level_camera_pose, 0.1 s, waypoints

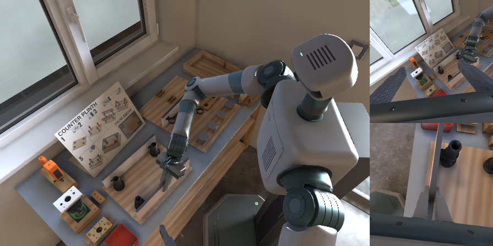R -97 1122 510, -27 91 -32, -76 0 65, 12. L -117 659 164, -41 41 82, 91 21 35, 128. Base. Camera 1205, 0 78 62, 100 0 0
R476781378473591468424500565012 L471665291459541582591521535128 B500500500

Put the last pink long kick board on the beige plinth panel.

R476783378473591468424500565000
